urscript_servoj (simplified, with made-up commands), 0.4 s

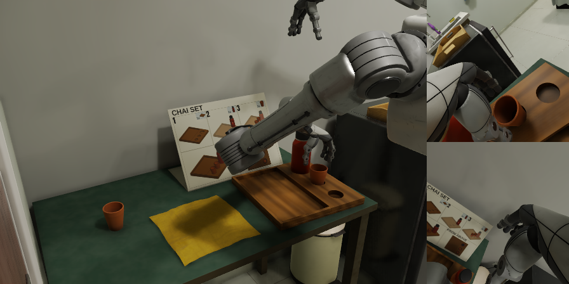R joints 97 39 -54 100 -111 103 -105, 566 12 548, 0 0 -100, 100 0 0, 104, tips 9 -10 133, 25 112 135, 7 113 135, -11 113 131. L joints 40 31 -60 112 62 -64 -22, 486 -25 119, 2 0 -100, 10 100 0, 73, tips 11 -6 134, 25 -95 136, 6 -95 136, -11 -91 131. Torso joints 827. Base. Camera -417 830 722, 82 -40 -40, -45 -89 -2
right: servoj([1.6943, 0.6780, -0.9363, 1.7432, -1.9366, 1.8022, -1.8301])
right: rq_move(0)
right: set_thumb([0.009, -0.010, 0.133])
right: set_index([0.025, 0.112, 0.135])
right: set_middle([0.007, 0.113, 0.135])
right: set_ring([-0.011, 0.113, 0.131])
left: servoj([0.6933, 0.5365, -1.0525, 1.9521, 1.0845, -1.1089, -0.3871])
left: rq_move(77)
left: set_thumb([0.011, -0.006, 0.134])
left: set_index([0.025, -0.095, 0.136])
left: set_middle([0.006, -0.095, 0.136])
left: set_ring([-0.011, -0.091, 0.131])
set_torso([0.827])
set_base([0.000, 0.000, 0.0000])

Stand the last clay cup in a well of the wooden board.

right: servoj([1.6928, 0.6782, -0.9370, 1.7443, -1.9376, 1.8014, -1.8296])
left: servoj([0.5870, 0.7188, -0.9456, 2.0568, 1.1098, -1.0863, -0.3651])
left: rq_move(17)
left: set_thumb([0.010, 0.006, 0.134])
left: set_index([0.025, -0.107, 0.136])
left: set_middle([0.006, -0.108, 0.136])
left: set_ring([-0.011, -0.109, 0.132])
set_base([0.000, 0.000, -0.0001])
